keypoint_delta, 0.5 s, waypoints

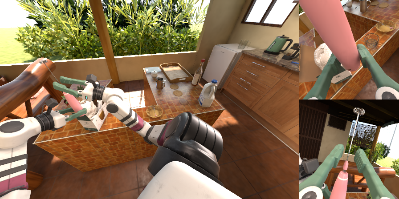R -342 212 331, -93 -37 -4, -4 -1 100, 24. L -347 371 335, 35 42 83, 92 0 -39, 32. Camera 660, 0 67 74, 100 0 0

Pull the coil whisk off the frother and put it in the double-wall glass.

R499500499501496525502496477 L500500500471500512530499488
